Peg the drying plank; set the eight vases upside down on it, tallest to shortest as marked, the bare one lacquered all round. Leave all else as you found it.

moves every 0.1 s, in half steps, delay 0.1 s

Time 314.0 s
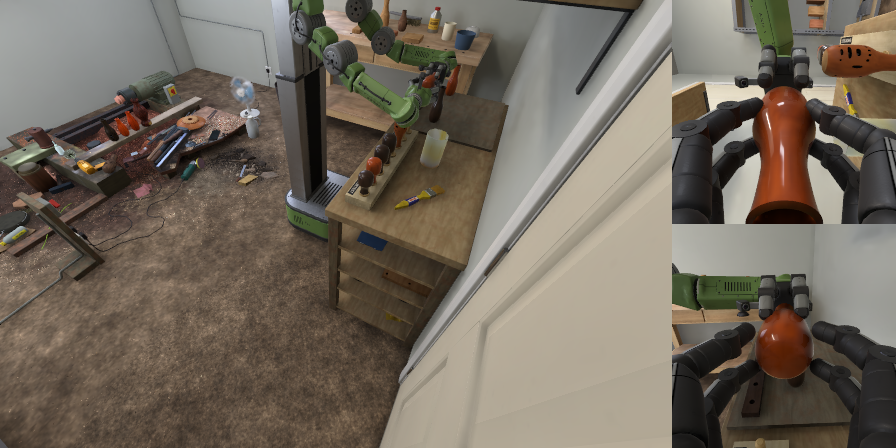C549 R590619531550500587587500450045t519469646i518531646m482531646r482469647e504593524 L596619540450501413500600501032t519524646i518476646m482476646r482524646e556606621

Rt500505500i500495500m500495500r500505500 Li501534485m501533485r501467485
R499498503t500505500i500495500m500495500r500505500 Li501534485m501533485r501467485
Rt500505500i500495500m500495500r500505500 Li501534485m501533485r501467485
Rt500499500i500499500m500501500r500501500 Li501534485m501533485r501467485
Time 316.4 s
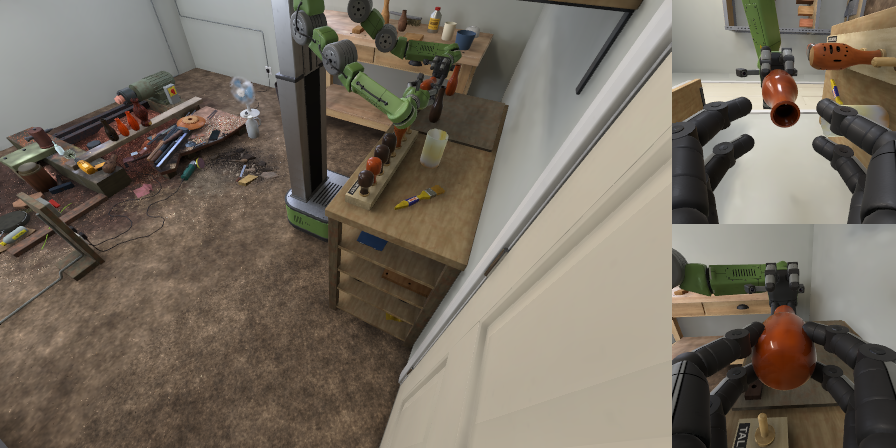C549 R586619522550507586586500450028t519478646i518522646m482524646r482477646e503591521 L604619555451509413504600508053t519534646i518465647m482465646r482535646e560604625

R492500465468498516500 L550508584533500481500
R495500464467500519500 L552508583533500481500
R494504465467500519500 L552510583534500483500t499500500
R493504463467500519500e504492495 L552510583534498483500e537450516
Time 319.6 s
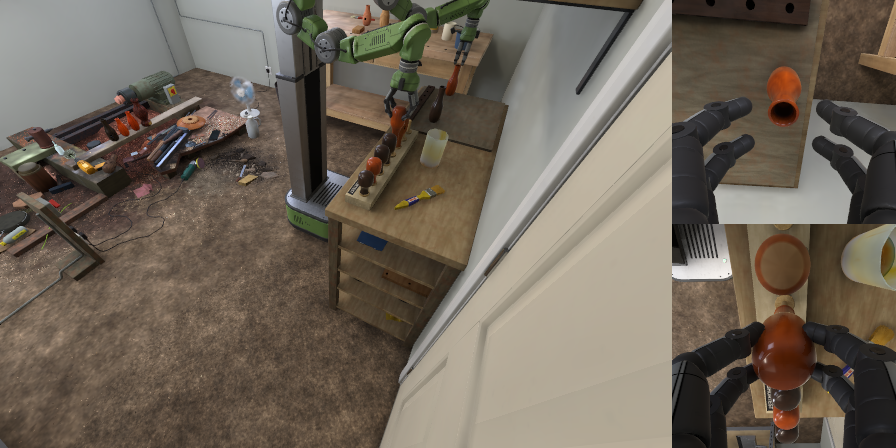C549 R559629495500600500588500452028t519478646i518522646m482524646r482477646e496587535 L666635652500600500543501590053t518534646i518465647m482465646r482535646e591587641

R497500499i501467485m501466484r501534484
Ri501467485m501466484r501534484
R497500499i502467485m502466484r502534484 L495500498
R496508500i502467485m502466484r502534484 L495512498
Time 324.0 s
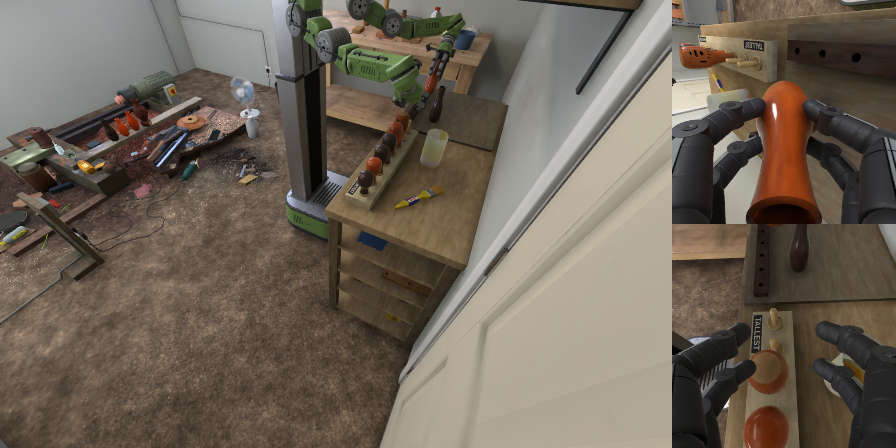C549 R572624508538562568587500451053t519465647i518534647m482534647r482466647e498583524 L617635597463564433529577557028t519522645i518478646m482478646r482523646e563592634

R520492519531502482500 L455474413469502518500
R519492521531500482500 L459474411467500519500
R517494522530500481500 L462474409467500519500
R517494522530502481500 L465474410468500516500
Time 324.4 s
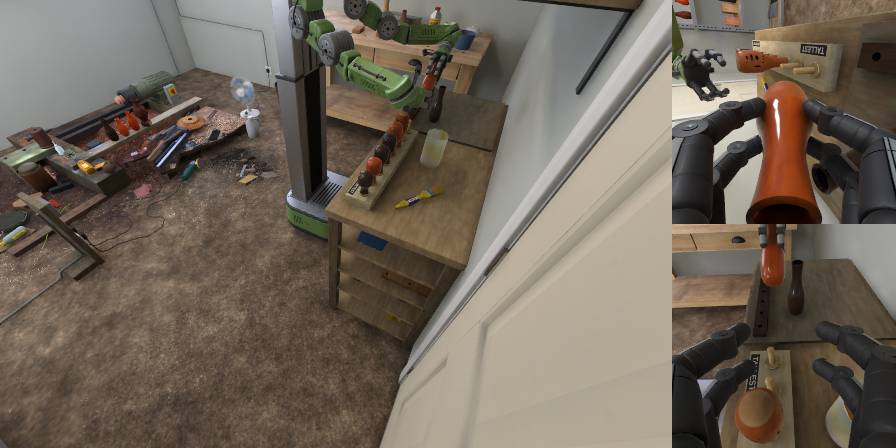C549 R577622512545539580587500451053t519465647i518534647m482534647r482466647e500585521 L608629578456542421519591538028t519522645i518478646m482478646r482523646e559594630

R517494522531502482500 L468476408468500516500i501532485m501531485r501467484
R515496522531500482500 L471476408469500518500i501532485m501531485r501467484
R514496520526502485500e512520493 L473478416472500516500i501532485m501531485r501467484
R512498521521502488500 L477482428475500512500i501532485m501531485r501467484
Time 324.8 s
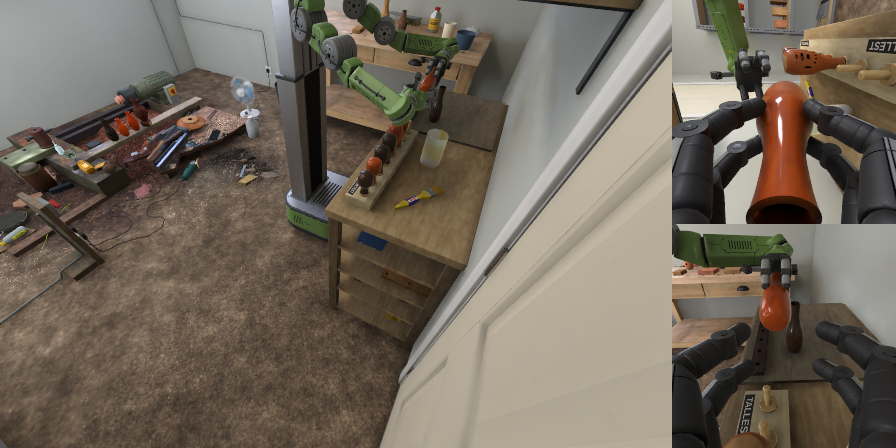C549 R582620517549512586587500450053t519465647i518534647m482534647r482466647e503587518 L601623557451517414507598516028t519522645i518478646m482478646r482523646e557597626

R511498524514500492500 L484486447480500509500i501532485m501531485r501467484
R512498525 L490486466488500507500i501532485m501531485r501467484
R506500519502500499500 L493494483i502532485m502531485r502467484
L498496497497498502500i502532485m502531485r502467484
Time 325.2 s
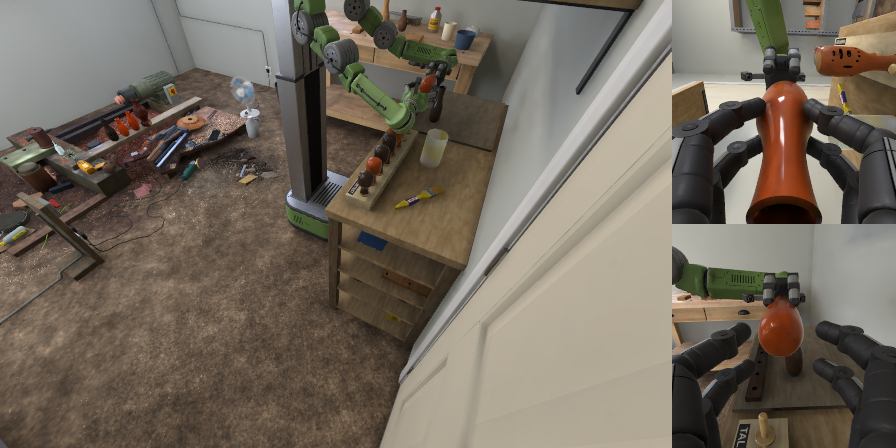C549 R585619522550500587587500450053t519465647i518534647m482534647r482466647e504590519 L598620545450502414500600502028t519522645i518478646m482478646r482523646e557600622

Li502532485m502531485r502467484
L498500501t499482493i502532485m502531485r502467484
R499500503 Li502532485m502531485r502467484
R504498511 Li502532485m502531485r502467484
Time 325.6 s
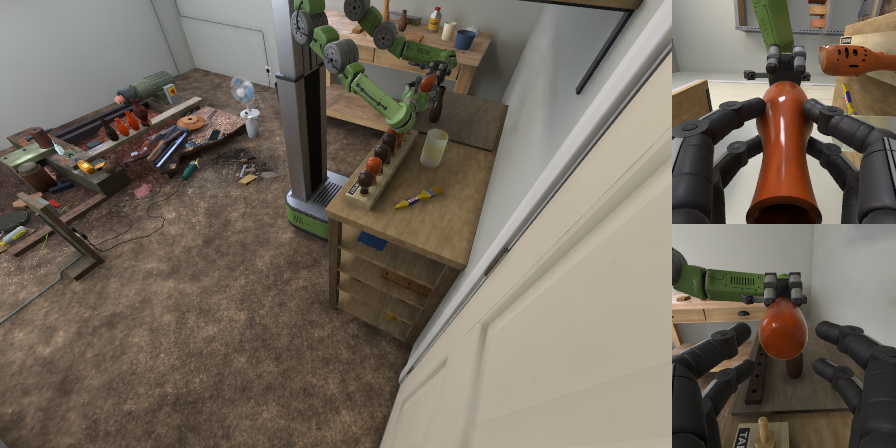C549 R585619522550499587587500450053t519465647i518534647m482534647r482466647e504590520 L598619544450500413499600500028t519522645i518478646m482478646r482523646e557600622

R510498522t500503500i500497500m500497500r500503500 L498498501i502532485m502531485r502467484
R514498529t500505500i500495500m500495500r500505500 Li502532485m502531485r502467484
R513498532502500499500t500505500i500495500m500495500r500505500 Li502532485m502531485r502467484
R512498530t500506500i500495500m500495500r500506500 Li502532485m502531485r502467484
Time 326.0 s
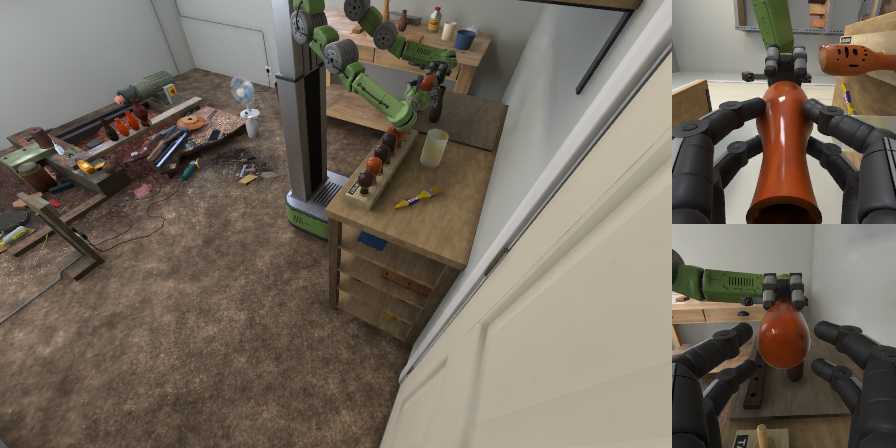C549 R587619526550499587587500450049t519468647i518532647m482532647r482468647e504591522 L598619544450500413499600500028t519522645i518478646m482478646r482523646e557600622

R512498525t500506500i500495500m500494500r500506500 Li502532485m502531485r502467484
R506498515t500506500i500495500m500495500r500506500 Li502532485m502531485r502467484
Rt500506500i500495500m500498500r500501500 Li502532485m502531485r502467484
Rt500502499i500498499m500497499r500503499 Li502532485m502531485r502467484
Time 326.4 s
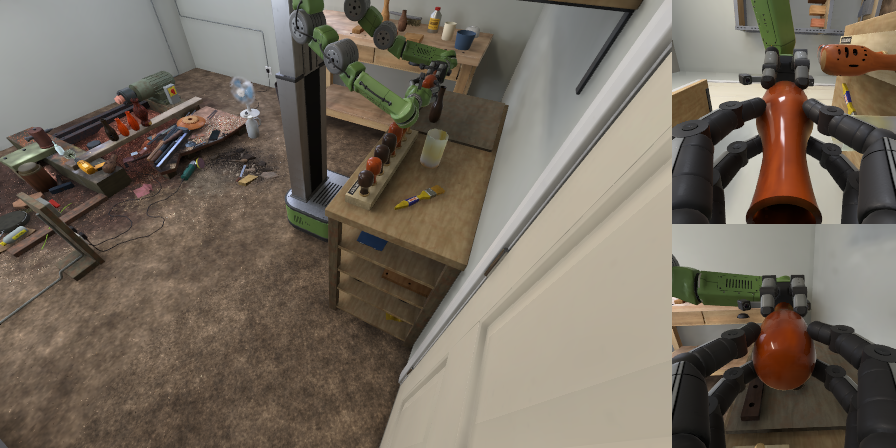C549 R590619531550499587587500450037t519474647i518527647m482527647r482473647e504592524 L598619544451500413499600500028t519522645i518478646m482478646r482523646e557600622

Rt500511496i500485495m500483495r500516495 Li502532485m502531485r502467484
Rt500520492i500472489m500470488r500529488 Li502532485m502531485r502467484
Rt500526489i500464484m500463483r500537483 Li502532485m502531485r502467484
Li502532485m502531485r502467484
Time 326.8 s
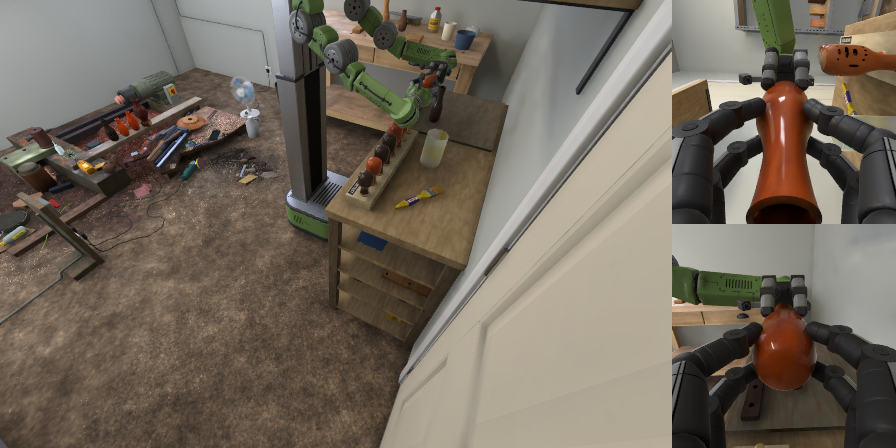C549 R590619531550499587587500450033t519476646i518525646m482525646r482475646e504592524 L598619544451500413499600500028t519522645i518478646m482478646r482523646e557600622

Rr500535484 Li502532485m502531485r502467484
R498498501t499524490 Li502532485m502531485r502467484
Li502532485m502531485r502467484
Lt499482494i502532485m502531485r502467484
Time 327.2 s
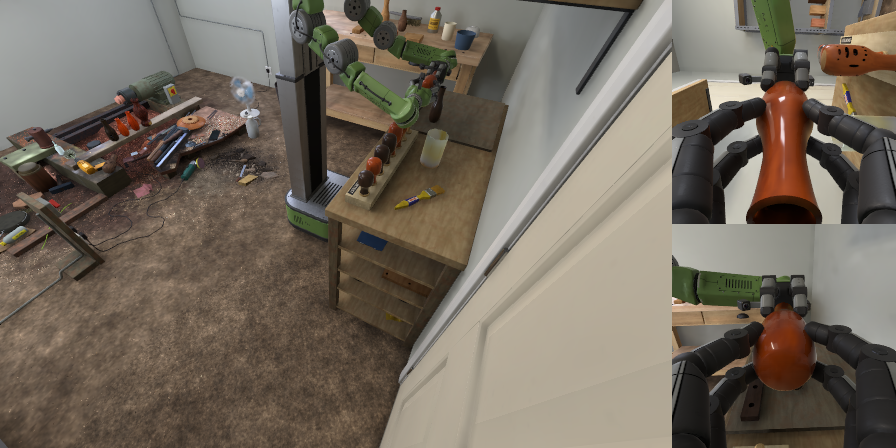C549 R590619531550499587587500450031t519477646i518524646m482525646r482476646e504592524 L598619544451500413499600500028t519522645i518478646m482478646r482523646e557600622

Li503532485m502531485r502467484
Li503532485m503531485r503467484
R499498503 Li503532484m503531484r503467483
Li503532484m503531484r503467483
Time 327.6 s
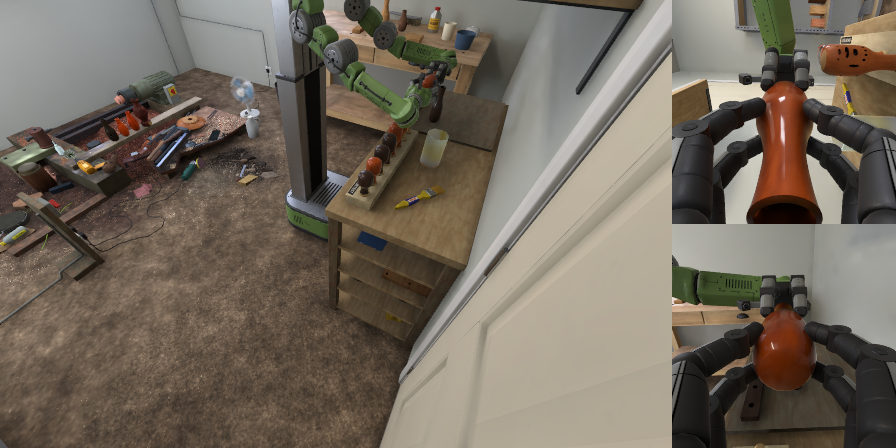C549 R590619531550499587587500450031t519477646i518524646m482525646r482476646e504592524 L598619544451500413499600500028t519522645i518478646m482478646r482523646e557600622

Li503532484m503531484r503467483
Li503532485m503531485r503467484
Li503532485m503531485r503467484
R498496501 Lt499491497i502517494m502517494r502482494
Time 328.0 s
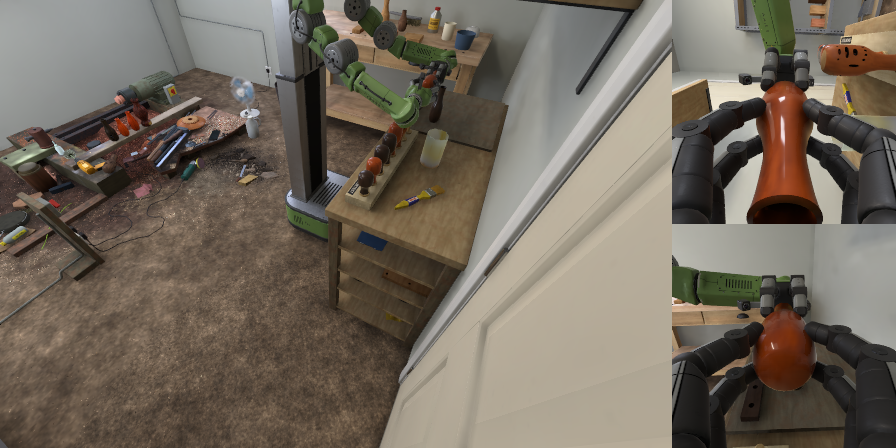C549 R590619531550499587587500450031t519477646i518524646m482525646r482476646e504592524 L598619544451500413499600500028t519522645i518478646m482478646r482523646e557600622

L497496499t500501500i500501500m500501500r500499500
R498494501 Li500499500m500499500r500501500
Lt500501500i500498500m500498500r500502500
L497498502t500502500i500498500m500498500r500502500
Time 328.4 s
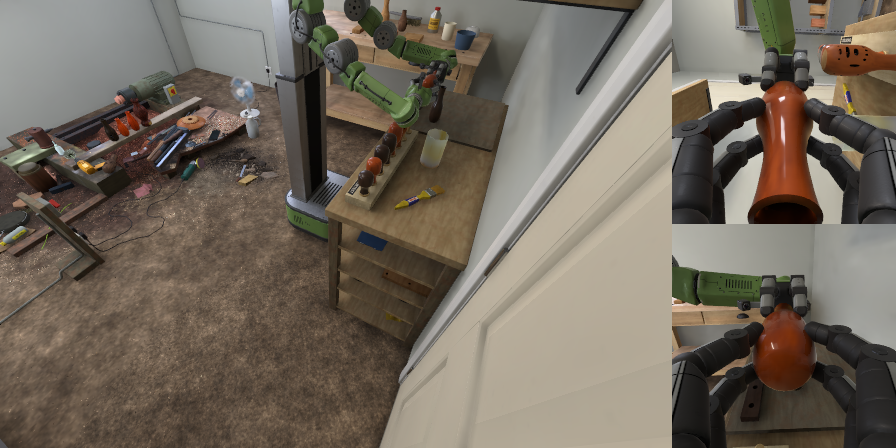C549 R590619531550499587587500450031t519477646i518524646m482525646r482476646e504592524 L598619544451500413499600500031t519524645i518477646m482477646r482524646e557600622

Lt500503500i500498500m500498500r500503500
R495498496 L502498508t500510501i500490500m500489500r500509500
R488500484 L508498518t500512501i500488500m500484500r500511500
R481500470498500501500 L516498532502500499500t499504501i500495500m500493500r500504500
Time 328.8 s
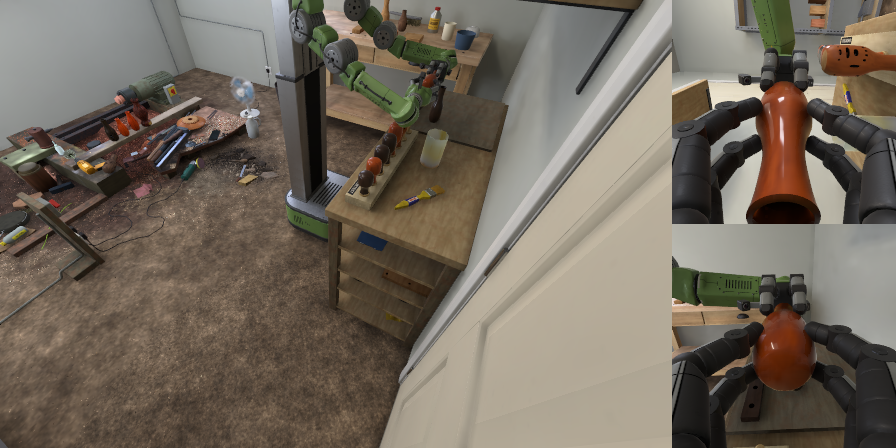C549 R590619531550499587587500450031t519477646i518524646m482525646r482476646e504592524 L598619545450500413499600500039t519528646i518473646m482473646r482528646e557600622

R474498462 L524498542503500498500t499500500i500499500m500499500r500501500
R476496465495500503500 L523498540506500494500
R485498481488500507500 L514498529513502490500
R492496493481500511500 L509498520519502489500
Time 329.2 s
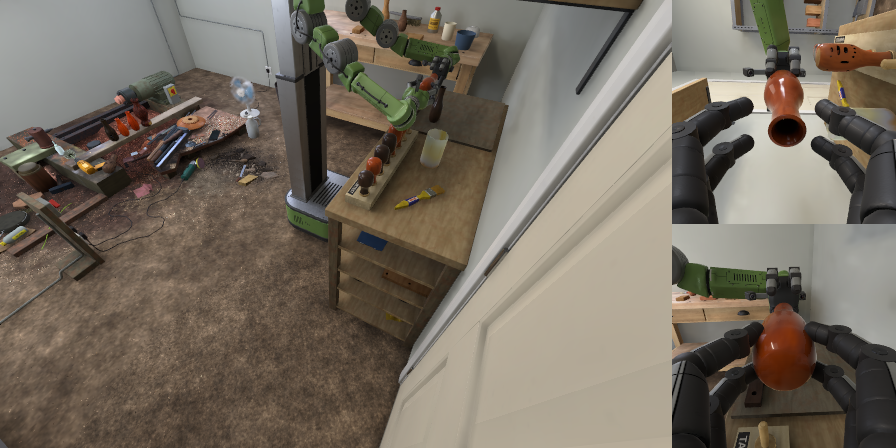C549 R586619523550501586586501450031t519477646i518524646m482525646r482476646e504590521 L603619552451503413501600503050t518533646i518467646m482465646r482533646e560599624

R492496498476500514500 L510500517526500485500t500501500
R492496498472498516500 L513502518530500483500
R492496498470498517500 L513502518530500483500
R492496498469500518500 L513504518531500482500
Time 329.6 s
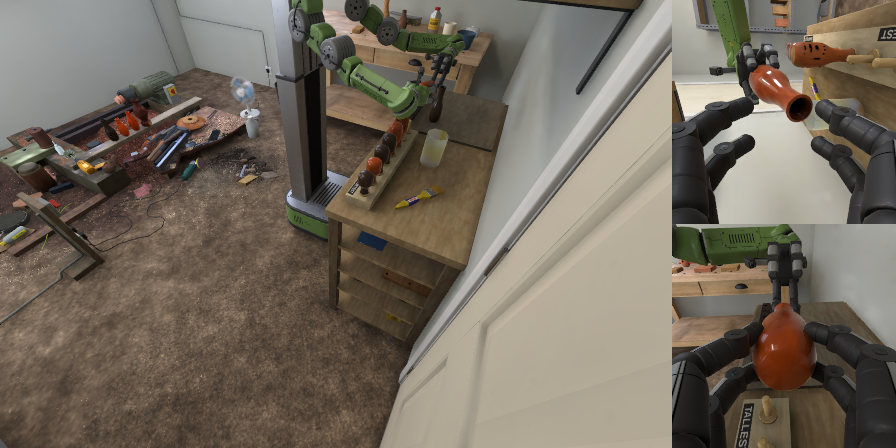C549 R584619522549521585587501450031t519477646i518524646m482525646r482476646e501588523 L605620557452524416511597521051t518533646i518467646m482466646r482533646e560597625

R491496500469500518500 L514506517530502481500
R490498503470498517500 L514506517529502482500
R490498503470498517500 L514506517530500483500
R491498505469500518500 L514508517531500482500
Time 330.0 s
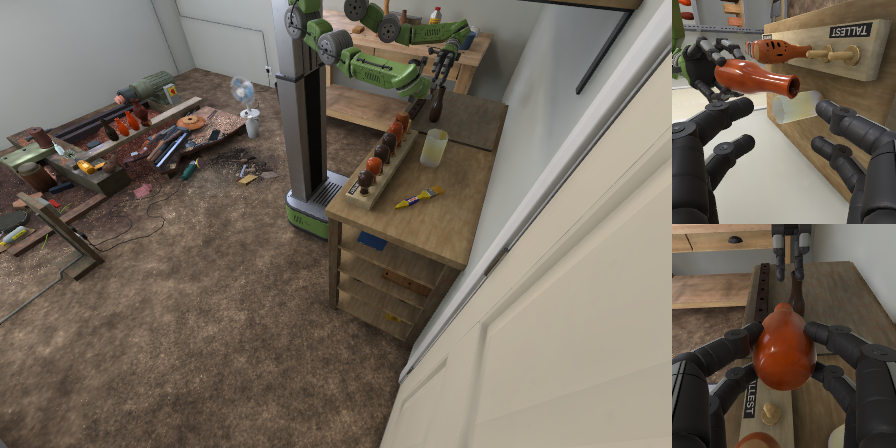C549 R582619521544547577587500450031t519477646i518524646m482525646r482476646e499585527 L609622560456548424524588542051t518534646i518467646m482466646r482533646e561594624

R491498505469500518500e496498518 L513508515531500482500
R491500505469500518500 L513506515531500482500
R491500505470498517500 L513508515531500482500
R491498508470498517500 L513508515530500481500
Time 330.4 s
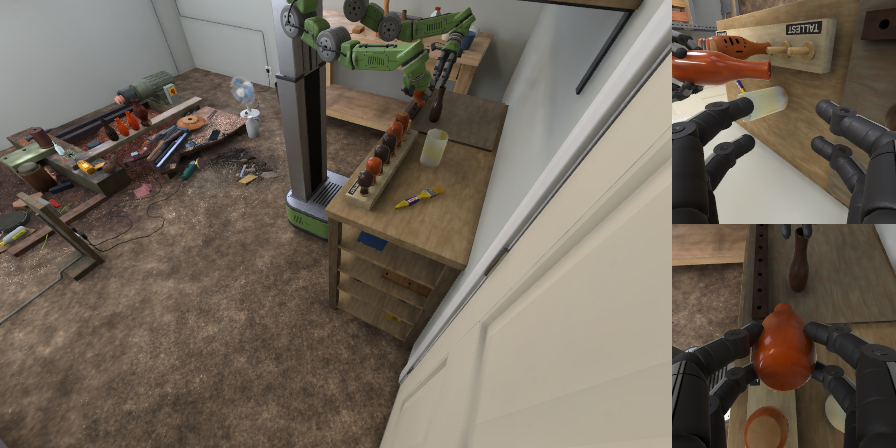C549 R581620522536569563587500450031t519477646i518524646m482525646r482476646e498584531 L613625564464570438535571561051t518534646i518467646m482466646r482533646e562592623

R491500508469500518500 L513508515529500482500
R491500508468500516500 L511508515530500483500
R492502509470498517500 L512508516531502482500
R492502509470498517500 L513508515531500482500
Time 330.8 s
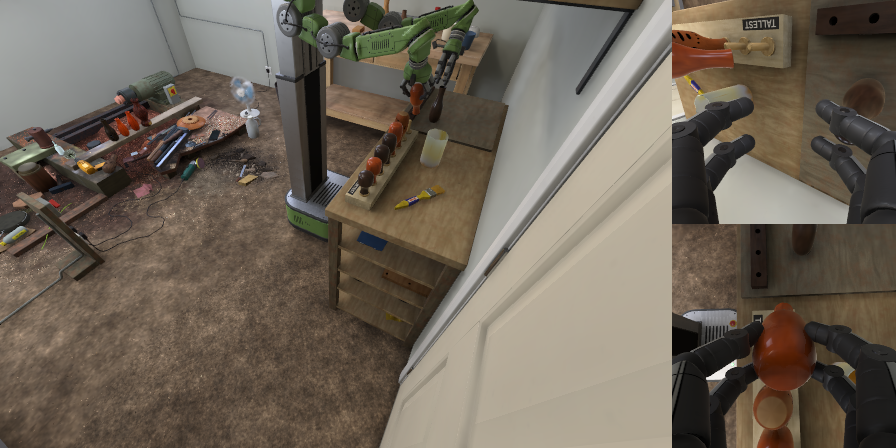C549 R579621523526586544587500450031t519477646i518524646m482525646r482476646e498582534 L617627568474586456543551575051t518534646i518467646m482466646r482533646e561591620

R492502509469500518500 L512508514531500482500e497492483
R492502509469500518500 L512508514530500481500e496490484
R492502509470500517500 L513508515529500482500e494492485
R489502509472500516500 L511508515528500484500e496498484
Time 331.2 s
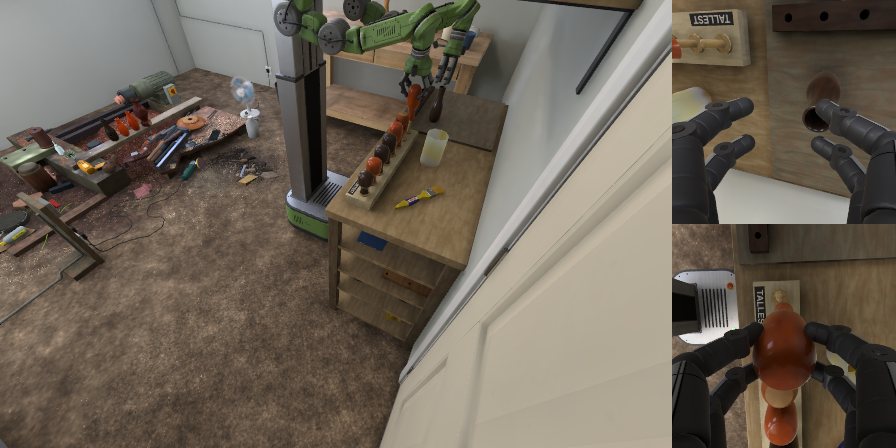C549 R577622524513596523587500451031t519477646i518524646m482525646r482476646e499580538 L620630572487597478548526584051t518534646i518467646m482466646r482533646e561590617

R491502508473500513500 L510506513526500485500
R494502506479500512500 L508504509521500488500
R496500505486500508500i501466484m501465484r501535484 L504502507515500489500
R495500503491500505500i501466484m501465484r501535484 L501502506
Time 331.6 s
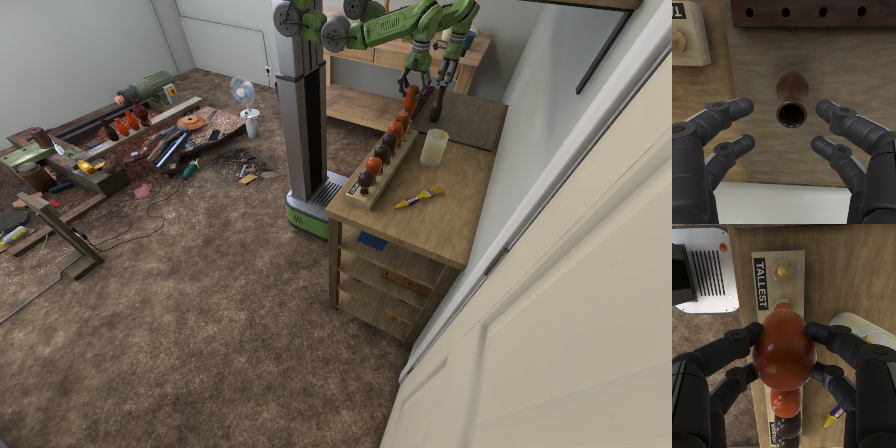C549 R575623525502600504587500451031t519477646i518524646m482525646r482476646e501579540 L623631575497600497550504587051t518534646i518467646m482466646r482533646e560590614

R495500503i501466484m501465484r501535484 L499500503503500498500
Ri501466485m501465484r501535485
Ri501466485m501465484r501535485
Ri501466485m501465484r501535485
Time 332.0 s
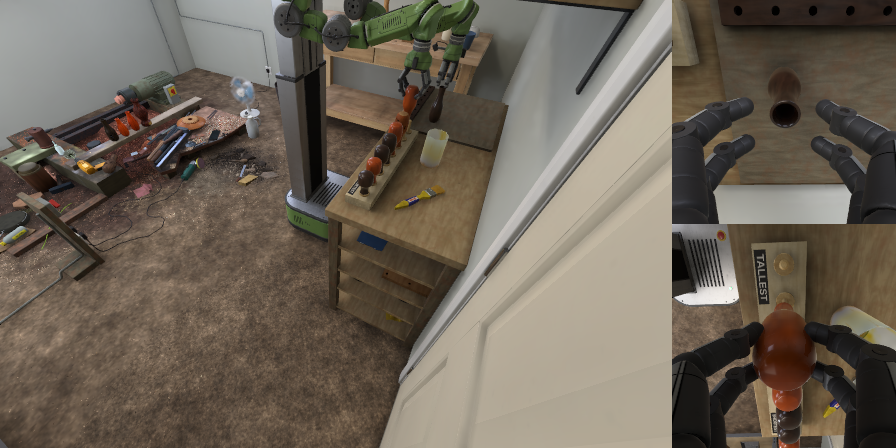C549 R575623525500600500587500451031t519477646i518524646m482525646r482476646e501578541 L624632576500600501550499587051t518534646i518467646m482466646r482533646e560590613

Ri501466484m501465484r501535484
Ri501466484m501465484r501535484
Ri501466484m501465484r501535484 L499500503
R498498501i501466485m501465484r501535485
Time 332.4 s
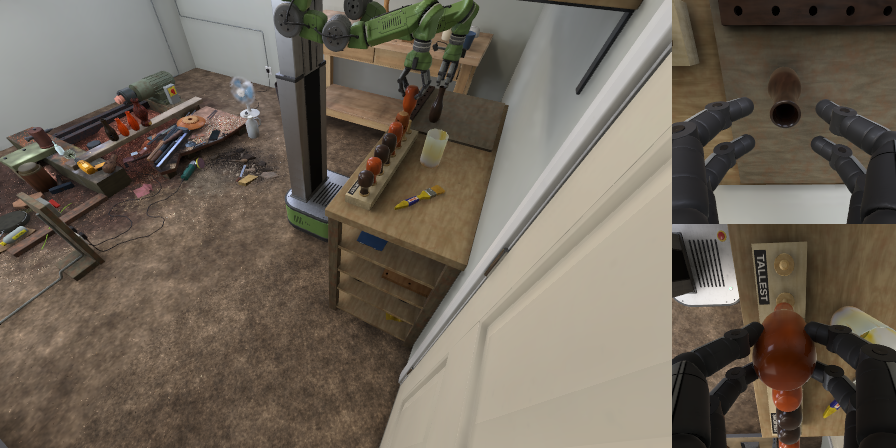C549 R575623525500600500587500451031t519477646i518524646m482525646r482476646e501578541 L624632576500600501550499587051t518534646i518467646m482466646r482533646e560590613

Ri501466485m501465484r502535485
Ri502466484m502465484r502535484
Ri502466484m502465484r502535484
R498500501i502466484m502465484r502535484 L497502502
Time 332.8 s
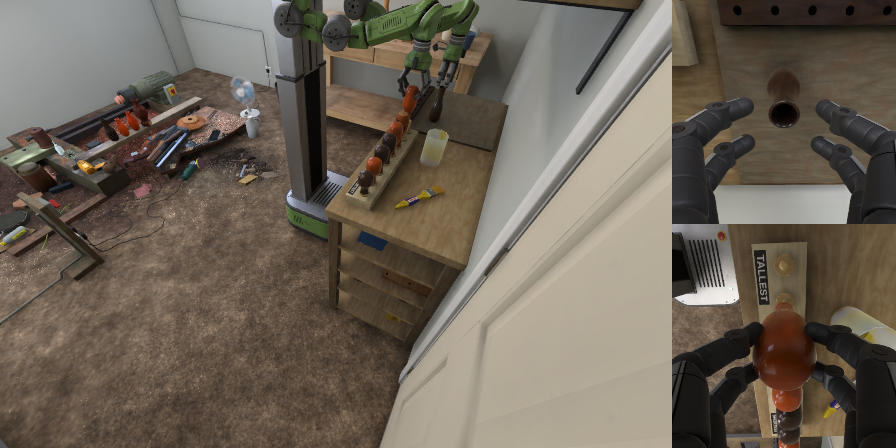C549 R575623525500600500587500451031t519477646i518524646m482525646r482476646e501578541 L624632576500600501550499587051t518534646i518467646m482466646r482533646e560590613

R499508498i502466485m502465484r502535485 L498514501
R501516497i502466485m502465484r502535485 L498530501
R501526497i502466484m502465484r502535484e503530498 L499548498e500510500
R499536498i502466484m502465484r502535484 L500562500497500499500
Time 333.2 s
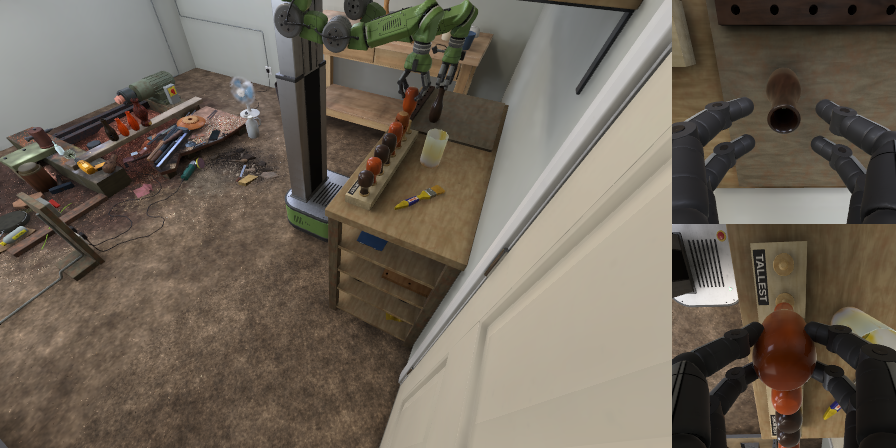C549 R575625525500600500587500451031t519477646i518524646m482525646r482476646e502579541 L624636576500600501550499587051t518534646i518467646m482466646r482533646e559592613

R498540501i502466484m502465484r502535484 L498570501
R497540502i502466485m502465484r502535485 L498568501t500498500i500502500m500502500r500498500
R497534502i502466485m502465484r502535485 L496558500t500496500i500504500m500505500r500496500
R498526501t499519493i501473489m501472489r501527489 L497544499t500496500
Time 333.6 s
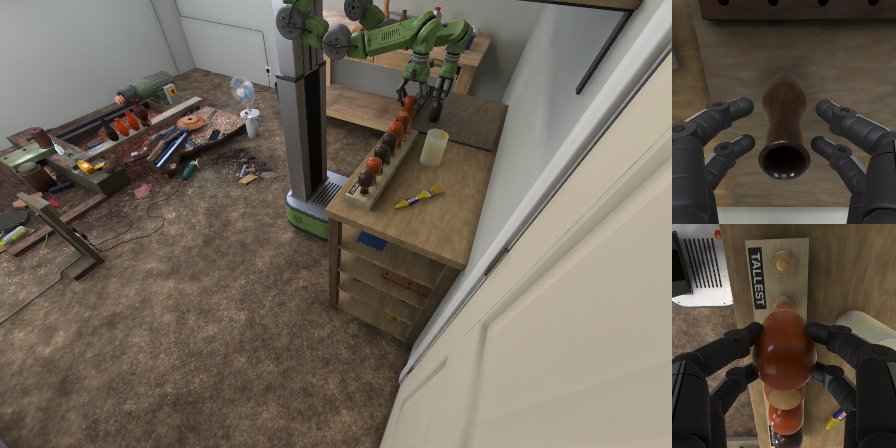C549 R575634525500600500587500451031t519477646i518524646m482525646r482476646e501586541 L624651576499600500550500587050t518533646i518467646m482466646r482533646e558597614

R498518501t500506498i501490497m501490497r501510497 L498534501t500496500i500504500m500505500r500496500
R497514499t500499500i500501500m500501500r500499500 L498526501t500496500i500504500m500505500r500496500
Rt500499500i500501500m500501500r500499500 L498512501t500496500i500504500m500505500r500496500
R498500501t500499500i500501500m500501500r500499500 Lt500496500i500504500m500504500r500496500
